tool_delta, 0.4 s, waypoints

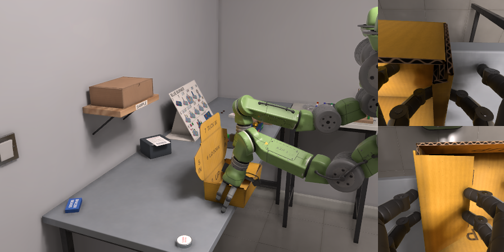R 206 603 1284, -2 100 -5, -43 -6 -90, 62, tips 18 -39 146, 18 39 147, -18 39 146, -18 -38 146. L 119 645 1099, -30 94 15, -42 1 -91, 105, tips 18 57 147, 18 -64 144, -18 -11 145, -18 10 142. Base. Camera 1525, -1 31 95, 100 2 0

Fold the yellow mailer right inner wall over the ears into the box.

R499498504500500500490t500505500i500495500m500495500r500505500 L502502503499504500511t504510500i500499501m500509496r500492497 B500500500
